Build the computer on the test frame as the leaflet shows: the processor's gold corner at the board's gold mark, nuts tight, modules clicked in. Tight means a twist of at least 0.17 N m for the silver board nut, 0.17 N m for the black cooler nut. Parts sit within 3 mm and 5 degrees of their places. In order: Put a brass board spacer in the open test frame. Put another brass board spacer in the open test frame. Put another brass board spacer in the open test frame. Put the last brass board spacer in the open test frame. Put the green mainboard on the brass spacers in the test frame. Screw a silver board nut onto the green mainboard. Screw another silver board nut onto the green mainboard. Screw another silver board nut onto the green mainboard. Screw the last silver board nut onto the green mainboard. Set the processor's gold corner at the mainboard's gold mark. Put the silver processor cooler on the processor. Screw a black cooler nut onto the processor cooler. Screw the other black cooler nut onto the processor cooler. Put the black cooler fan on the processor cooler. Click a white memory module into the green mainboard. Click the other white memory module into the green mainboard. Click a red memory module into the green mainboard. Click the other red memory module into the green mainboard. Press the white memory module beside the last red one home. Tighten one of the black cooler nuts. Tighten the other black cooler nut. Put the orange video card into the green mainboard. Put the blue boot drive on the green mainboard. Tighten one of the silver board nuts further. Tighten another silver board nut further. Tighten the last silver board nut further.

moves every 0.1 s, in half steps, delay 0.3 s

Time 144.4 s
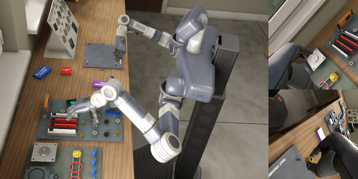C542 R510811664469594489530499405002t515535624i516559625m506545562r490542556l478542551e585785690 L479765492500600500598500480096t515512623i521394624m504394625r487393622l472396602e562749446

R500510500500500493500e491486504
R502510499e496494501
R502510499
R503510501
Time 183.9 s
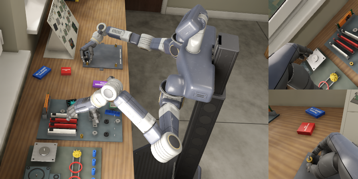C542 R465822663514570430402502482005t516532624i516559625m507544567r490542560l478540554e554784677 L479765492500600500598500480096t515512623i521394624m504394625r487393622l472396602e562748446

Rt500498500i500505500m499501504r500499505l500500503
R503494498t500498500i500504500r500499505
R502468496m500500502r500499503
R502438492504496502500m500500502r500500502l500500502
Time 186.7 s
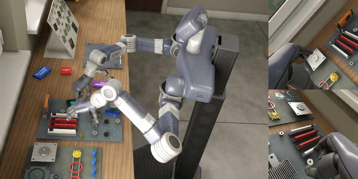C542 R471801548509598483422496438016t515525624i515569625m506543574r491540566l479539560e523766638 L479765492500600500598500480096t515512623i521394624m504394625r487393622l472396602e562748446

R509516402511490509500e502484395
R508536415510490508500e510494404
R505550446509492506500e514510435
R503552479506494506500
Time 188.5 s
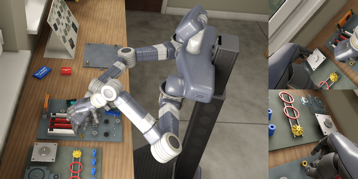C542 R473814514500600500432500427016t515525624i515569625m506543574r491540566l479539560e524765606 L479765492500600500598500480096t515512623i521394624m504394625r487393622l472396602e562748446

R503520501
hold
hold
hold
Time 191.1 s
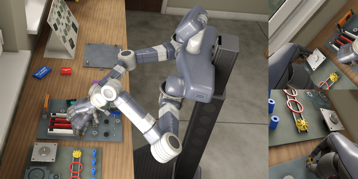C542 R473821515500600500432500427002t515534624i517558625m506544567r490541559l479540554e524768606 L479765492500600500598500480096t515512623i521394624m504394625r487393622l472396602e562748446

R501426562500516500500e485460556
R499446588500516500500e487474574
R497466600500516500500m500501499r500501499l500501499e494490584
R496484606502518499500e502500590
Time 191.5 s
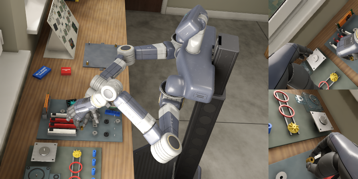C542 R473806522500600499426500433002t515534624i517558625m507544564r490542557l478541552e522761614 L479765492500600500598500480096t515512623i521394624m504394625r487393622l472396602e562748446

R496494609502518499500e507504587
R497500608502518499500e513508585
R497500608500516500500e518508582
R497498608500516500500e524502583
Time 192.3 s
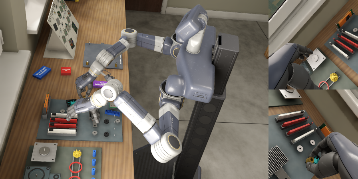C542 R471801569499600499410499456002t516534624i517558625m507545563r490543556l478542551e527761653 L479765492500600500598500480096t515512623i521394624m504394625r487393622l472396602e562748446

R497498608500516500500e544510562
R497498608500516500500e542502556
R496498606500518500500e544502552
R496498606502518499500e546504547
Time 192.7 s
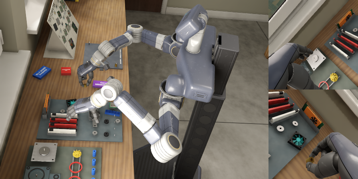C542 R469801593500600500405499468002t516534624i517558625m507545563r490543556l478542551e536763668 L479765492500600500598500480096t515512623i521394624m504394625r487393622l472396602e562748446

R496500609502518499500e549506544
R496500609500518500500e549504542
R497500608500518500500e544504533
R497498608500516500500e544504530
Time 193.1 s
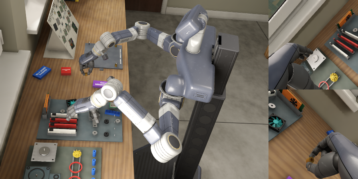C542 R468801617500600500402500482002t516534624i517558625m507545563r490543556l478542551e547764679 L479765492500600500598500480096t515512623i521394624m504394625r487393622l472396602e562748446

R496498606500516500500e542502527
R496500606500518500500e536502522
R495500607500518500500e530504516
R495498607500518500500e529500514
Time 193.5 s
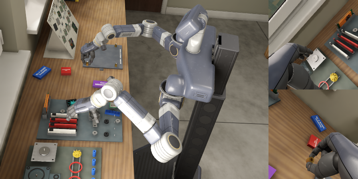C542 R467801641500600500400500495002t516534624i517558625m507545563r490543556l478542551e558765687 L479765492500600500598500480096t515512623i521394624m504394625r487393622l472396602e562748446

R496498606503518501500e522496512
R497498608503518501500e521498510
R497500608500518500500e514498507
R496500606500518500500e511496505
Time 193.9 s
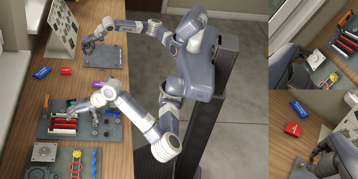C542 R466801665500600500400500509002t516534624i517558625m507545563r490543556l478542551e564765690 L479765492500600500598500480096t515512623i521394624m504394625r487393622l472396602e562748446

R496498606501518502500e502492503
R496498606501518502500
R496500606500518500500
R496506602500516500500
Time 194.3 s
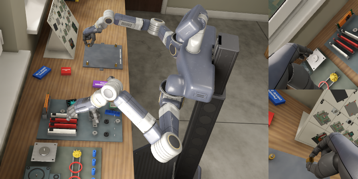C542 R464802689500600500403500523002t516534624i517558625m507545563r490543556l478542551e567764692 L479765492500600500598500480096t515512623i521394624m504394625r487393622l472396602e562748446

R496516592503516501500
R500534560503512501500t503511497i501489496e491504494
R500544529501508502500
R501528509
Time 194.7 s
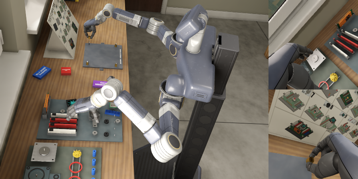C542 R463803712500600500406501535002t516534624i517558625m507545563r490543556l478542551e564764691 L479765492500600500598500480096t515512623i521394624m504394625r487393622l472396602e562748446

R502508499
hold
hold
Rt500511497
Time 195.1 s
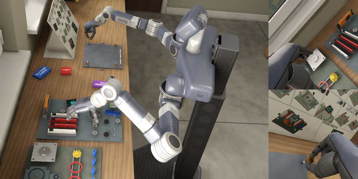C542 R463810716500600500408500538002t517534624i516558625m507545563r490543556l478542551e564766690 L479765492500600500598500480096t515512623i521394624m504394625r487393622l472396602e562748446

hold
hold
hold
hold
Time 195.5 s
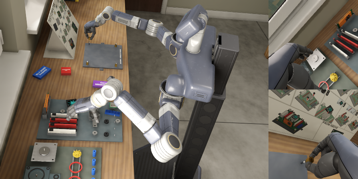C542 R463810716500600500408500538002t517534624i516558625m507545563r490543556l478542551e564766690 L479765492500600500598500480096t515512623i521394624m504394625r487393622l472396602e562748446

R502502499
R500506500
R500508500
R500510500
R500510500
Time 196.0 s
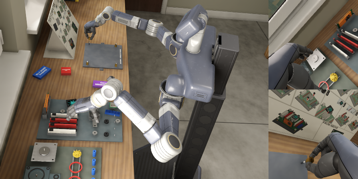C542 R463810716500600500408500538002t517534624i516558625m507545563r490543556l478542551e564766690 L479765492500600500598500480096t515512623i521394624m504394625r487393622l472396602e562748446

R500508500
R502508499
R502510499t500511496
R503510501
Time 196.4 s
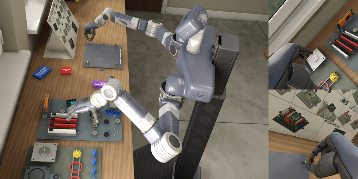C542 R463813716500600500408500538002t517534624i516558625m507545563r490543556l478542551e563767689 L479765492500600500598500480096t515512623i521394624m504394625r487393622l472396602e562748446

R503510501
R502510499
R502510499
R502508499
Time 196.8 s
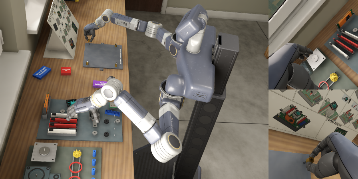C542 R463815716500600500408500538002t516534624i516558625m507545563r490543556l478542551e564769689 L479765492500600500598500480096t515512623i521394624m504394625r487393622l472396602e562748446

R502508499
R502510499
R503510501
R503510501
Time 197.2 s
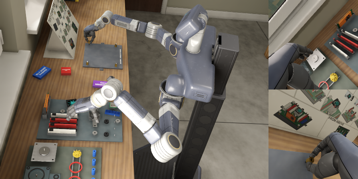C542 R463818716500600500408500538002t516534624i516558625m507545563r490543556l478542551e563770689 L479765492500600500598500480096t515512623i521394624m504394625r487393622l472396602e562748446

R502508499t500510497
R502508499
hold
hold
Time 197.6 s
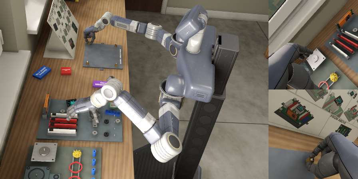C542 R463820716500600500408500538002t516534624i516558625m507545563r490543556l478542551e563771688 L479765492500600500598500480096t515512623i521394624m504394625r487393622l472396602e562748446

hold
Rt500509498i502490497
R502498499t500504499i501496499
R502496499t500499500i500501500
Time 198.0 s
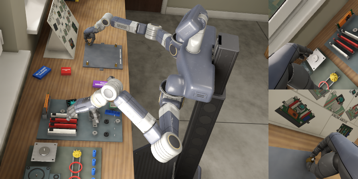C542 R463821716500600500408500538002t516534624i516558625m507545563r490543556l478542551e563771688 L479765492500600500598500480096t515512623i521394624m504394625r487393622l472396602e562748446

Rt500498500i499502500
Rt500497500i499503500
Rt500496500i499504500
Rt500494500i499507500m500499504r500500503l500498503
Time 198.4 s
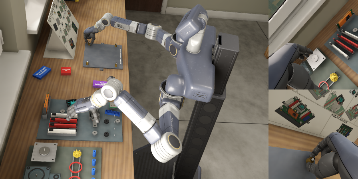C542 R463821716500600500408500538004t515532624i516559626m507545563r490543556l478542551e563771688 L479765492500600500598500480096t515512623i521394624m504394625r487393622l472396602e562748446

Rt500496500i500507500r500499504l500499503
Ri500505500m500499508r500498507l501498506
Rl501499503
Rr500500504 Li499500500m500505500r500501500
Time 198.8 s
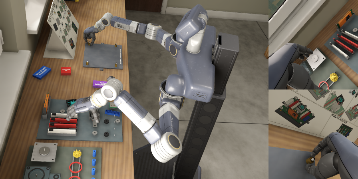C542 R463821716500600500408500538012t515527624i515564625m507544565r490542557l478541552e563771688 L479765492500600500598500480096t515512623i521394624m504394625r487393622l472396602e562748446

R503498501m500500502r500500502l500500502 Li497500500m500529496r500518501l500505503
Rm500500502r500500502 Li495500500m501554477r500547490l503533506
Li495500500m502554460r502563461l507560489
Rm499500502r500500502l500500502 Lm502533455r503546449l507559460
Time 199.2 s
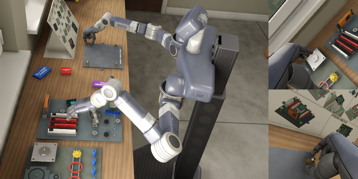C542 R463821716500600500408500538015t515526624i515568626m507543571r490541563l478540556e563771688 L479765492500600500598500480096t515512623i521394624m504397625r487394622l472396602e562748446

Rr500499501 Lm501511470r502521459l503532455
Lr501503482
Rl501499501 Ll500497489
Lr500499495l501500495
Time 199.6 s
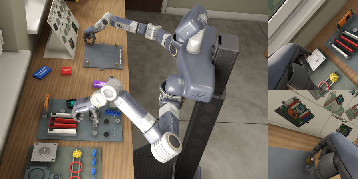C542 R463821716500600500408500538014t515526624i515568626m506543573r490541565l478540559e563771688 L479765492500600500598500480072t515512623i515395624m506456582r490459580l478461581e562748446

Lm500500499
hold
R502496499 Lr500500499l500500499
R502482499
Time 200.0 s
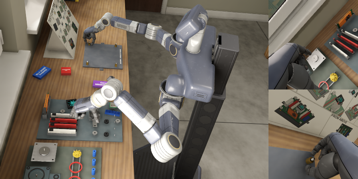C542 R463821716500600500408500538014t515526624i515568626m506543574r490540566l479539560e563771688 L479765492500600500598500480072t515512623i515395624m506456575r490460568l479461561e562748446

R502468499
R502474499
hold
hold
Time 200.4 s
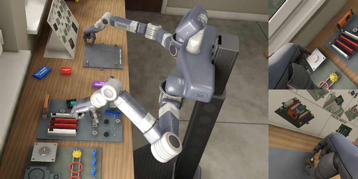C542 R463818716500600500408500538014t515526624i515568626m506543574r490540566l479539560e564770689 L479765492500600500598500480072t515512623i515395624m506456574r490460566l479461560e562748446

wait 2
Rt500499500i500501500m500501501
Rt500492502i500510502m500501510
Rt500479502i501521502m499508530
Rt500468500i505529500m498535547
Rt500470497i505526497m498555540
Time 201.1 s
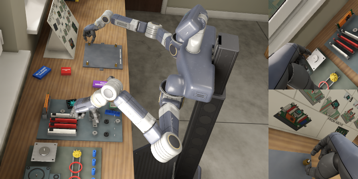C542 R463816716500600500408500538015t515526624i515569626m506543574r490540566l479539560e563769689 L479765492500600500598500480072t515512623i515395624m506456574r490460566l479461560e562748446

Ri507518497m501553522
Rm502533505
Rm502514500
hold
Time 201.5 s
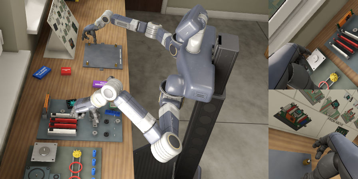C542 R463816716500600500408500538083t515493625i520600626m504583624r490540566l479539560e563769689 L479765492500600500598500480072t515512623i515395624m506456574r490460566l479461560e562748446

hold
hold
hold
hold
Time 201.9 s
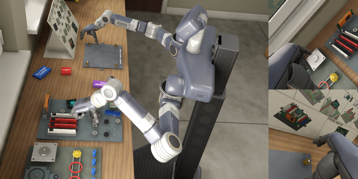C542 R463816716500600500408500538096t515488623i523604625m506606626r490540566l479539560e563769689 L479765492500600500598500480072t515512623i515395624m506456574r490460566l479461560e562748446

R503468501t500508502i500496501m500496500e498480504 L504512521504502499500
R503434498t500516501i500488500m500489499e500464507 L507526543506504498500
R506414484500492500500i500489500m500489500e506460508 L508536559509504499500
R510412464500484500500t500511500m500489500 L511542570512506497500
R518426440500482500500t500511500i500492499m500488500 L510546573512506497500
R523448420500482500500t500514500i500488500m500488500 L510546575512506497500
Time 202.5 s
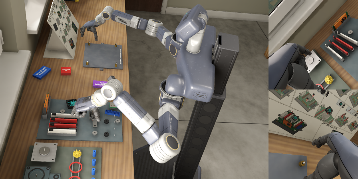C542 R463804714500600500407500536078t515502625i523593626m506597625r490540566l479539560e564763691 L480770501501600504597500478072t515512623i515395624m506456574r490460566l479461560e560751446

R527470407500482500500t500513500i500488500m500488500e524494510 L510546575513506498500
R527484400500482500500t500510500i500488500m500488500e523496509 L510546575513506498500
R528494397499482498500t500509500i500488500m500488500 L511546574512506497500
R530498398499482498500t500501500i500496500m500495500 L510544573512506497500e465526516
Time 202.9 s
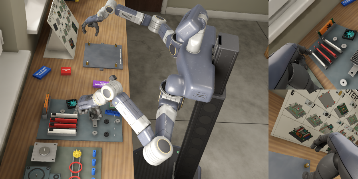C542 R467792698499600501403499523051t515516625i523582625m506583625r490540566l479539560e569760693 L482781518504599514596499473072t515512623i515395624m506456574r490460566l479461560e554758448

R529500399497482499500t501504499i500498500m500498499l500500499 L507540565511504498500e472522512
R529500399497482499500t500501500i500497500m500497500 L507532550509504499500
R528500397499482498500t500502500i500498500m500498500 L504516528
R528498397500482500500t500505499i500496499m500496499r500501499l500501499e488498496 L503504508
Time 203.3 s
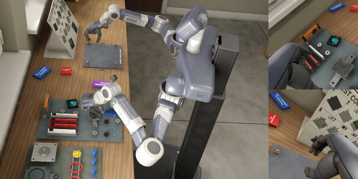C542 R473792675499600500400499509037t515522624i523573625m506573625r490540566l479539560e573761694 L484791534508597522595500469072t515512623i515395624m506456574r490460566l479461560e547764451

R529498396500482500500t500501500i500499500m501500500r500501500l500500501e485494496
R529498399500482500500t500504500i500498500m500498500l500501500e478496493
R529500399499482498500t500500501m500498501l500500501e472498490
R528498397497482499500t500503500m500498500e463498484
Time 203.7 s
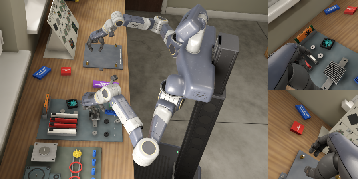C542 R479791652499600501400499495029t515526624i523569625m506570625r490540565l479539559e570761693 L484793538508597524595500468072t515512623i515395624m506456574r490460566l479461560e545766452

R527498400500482500500t500499500e459494482
R527498400500482500500e454494478
R529498399499482498500e453494476
R529498399499482498500e446492469 L503498501
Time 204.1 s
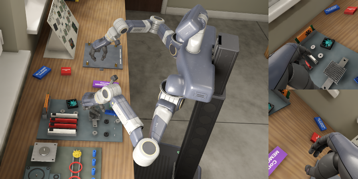C542 R485792629500600501402500481026t515527624i523568625m506568625r490541566l479539560e563760690 L484793538508597524595500468072t515512623i515395624m506456574r490460566l479461560e545766452

R529500399500482500500e444492463
R529500399498482501500e444490460
R529498399498482501500e443492454
R529500399500484500500e439496445
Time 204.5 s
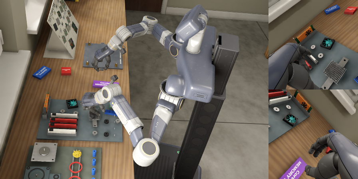C542 R491792607500600501405500468028t515526624i523568625m506568625r490541566l479539560e551758683 L484793538508597524595500468072t515512623i515395624m506456574r490460566l479461560e545766452

R529496399500484500500e441490441
R530500401500482500500e444492431
R527500400500482500500e449492431
R526500403497482499500e456490431
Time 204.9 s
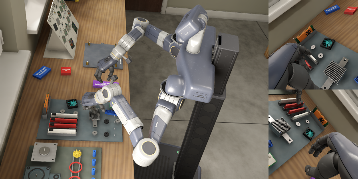C542 R497791584500600500410500456028t515526624i523568625m506568625r490541566l479539560e538756671 L484793538508597524595500468072t515512623i515395624m506456574r490460566l479461560e545766452

R525510418497484499500e467502440
R519518439500488500500
R510514469500492500500
hold
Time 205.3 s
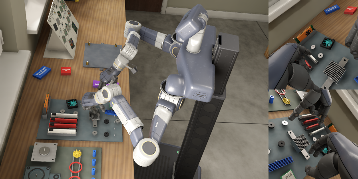C542 R503793563500600500417500444028t515526624i523568625m506568625r490541566l479539560e528754656 L484793538508597524595500468072t515512623i515395624m506456574r490460566l479461560e545766452

R504498502498500501500
R504498502
hold
hold
